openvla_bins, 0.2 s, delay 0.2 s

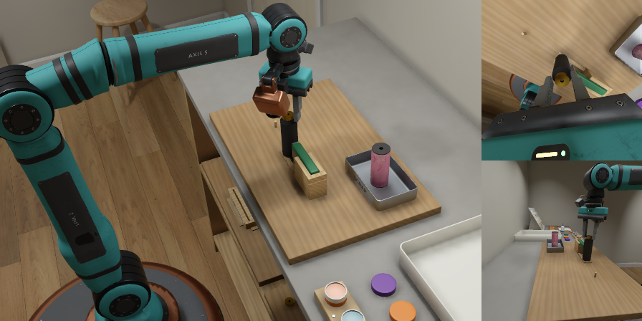R 109 -109 1458, 10 75 65, 90 21 -38, 35. Camera 1033, -10 -75 -65

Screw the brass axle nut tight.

128 128 128 119 63 72 81
